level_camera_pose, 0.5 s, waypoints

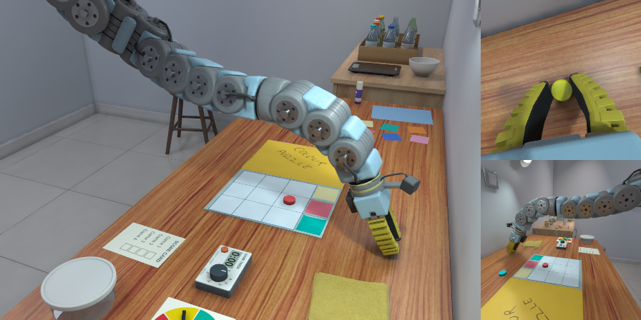R 303 530 664, 43 88 -18, -38 0 -92, 27. Camera 549, 0 45 89, 100 1 0
R576633416543588482462500408027

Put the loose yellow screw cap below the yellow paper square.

R576630416543588482462500407022
